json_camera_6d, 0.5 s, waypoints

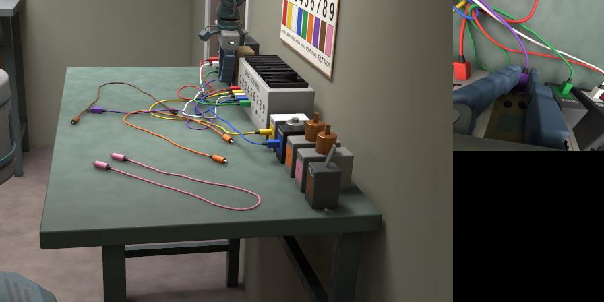R -6 -209 1848, -8 87 49, -16 -49 86, 15. Base. Camera 520, 4 -93 -36
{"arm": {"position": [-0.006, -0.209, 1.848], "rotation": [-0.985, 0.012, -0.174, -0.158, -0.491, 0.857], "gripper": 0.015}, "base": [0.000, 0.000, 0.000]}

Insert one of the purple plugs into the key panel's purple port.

{"arm": {"position": [-0.005, -0.207, 1.849], "rotation": [-0.985, 0.031, -0.170, -0.163, -0.495, 0.854], "gripper": 0.000}, "base": [0.001, 0.000, 0.000]}
